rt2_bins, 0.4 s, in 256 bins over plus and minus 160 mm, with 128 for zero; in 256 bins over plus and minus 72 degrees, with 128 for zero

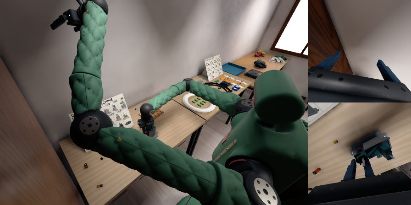R 647 -86 118, 0 0 -100, -58 -82 0, 22. L 1008 76 789, 87 18 -47, 7 -97 -24, 110. Base. Camera 297 570 950, 33 -73 -60, -89 -46 6

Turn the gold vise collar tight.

0 131 130 128 128 128 58 220 128 128 128 128 128 128 0 128 128 128
